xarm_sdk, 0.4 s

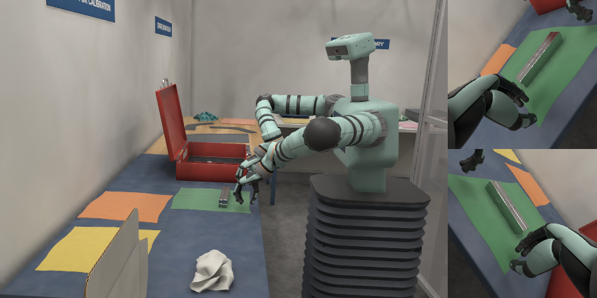R 435 -2 41, 0 0 -100, 97 23 0, 15, tips 13 27 104, 18 54 105, 3 56 105. L 436 197 40, 0 0 -100, -98 18 0, 22, tips 13 -22 104, 18 -57 105, 3 -57 105. Base. Camera 457 1514 528, 5 -97 -23, -100 -6 4
right.set_servo_cartesian([435.1, -2.0, 40.6, -180.0, -0.1, 103.4])
right.set_gripper_position(163)
right.move_thumb(13.2, 27.0, 103.6)
right.move_index(17.7, 53.7, 104.7)
right.move_middle(3.4, 56.4, 104.8)
left.set_servo_cartesian([436.4, 197.2, 40.5, -179.8, -0.1, -100.6])
left.set_gripper_position(235)
left.move_thumb(12.7, -22.1, 104.3)
left.move_index(17.5, -56.8, 105.0)
left.move_middle(3.3, -57.3, 105.0)
base.move(0.0, 0.0, 0.0)

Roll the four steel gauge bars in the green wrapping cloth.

right.set_servo_cartesian([435.1, -1.5, 38.1, -180.0, -0.2, 103.4])
right.set_gripper_position(239)
right.move_thumb(12.6, 21.5, 104.4)
right.move_index(17.7, 56.9, 105.7)
right.move_middle(3.4, 57.2, 105.2)
left.set_servo_cartesian([436.2, 197.6, 37.7, -179.7, -0.1, -100.6])
left.set_gripper_position(241)
left.move_thumb(12.8, -21.8, 104.4)
left.move_index(17.5, -57.0, 105.0)
left.move_middle(3.3, -57.2, 104.9)
base.move(-0.1, -0.1, 0.0)
